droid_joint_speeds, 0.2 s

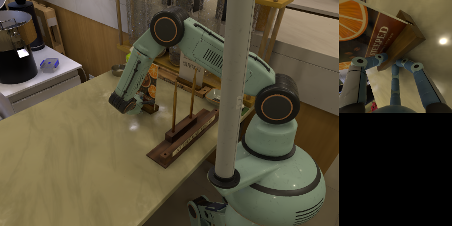R joints -44 53 96 -82 56 -14, 477 255 19, 60 -46 -65, -33 60 -73, 17, tips 0 -28 145, 2 9 147, -12 6 143. Torso joints 237. Base. Camera -435 560 749, 69 -36 -63, -43 -90 3

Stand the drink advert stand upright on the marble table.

[0.03, -0.09, 0.04, 0.08, -0.22, -0.02, 0.88, 0.000, -0.027, 0.010, 0.072, 0.041, 0.023, -0.047, 0.028, 0.016, 0.000, 0.000, 0.000, 0.00]
